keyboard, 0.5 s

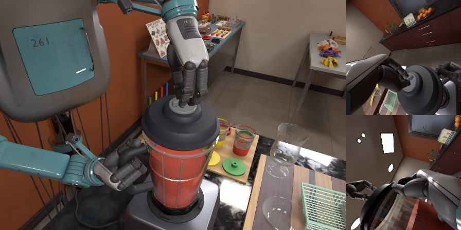R -30 324 350, 81 -53 25, 23 -10 -97, 0, tips 51 55 114, 20 40 65, 5 40 64. L 31 218 383, 1 100 0, -45 0 89, 3, tips 15 -37 124, 21 -55 126, 3 -55 125. Base. Camera 651, 3 56 83, 100 -5 0

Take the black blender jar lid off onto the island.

R> d1 r3 L> r24 x3
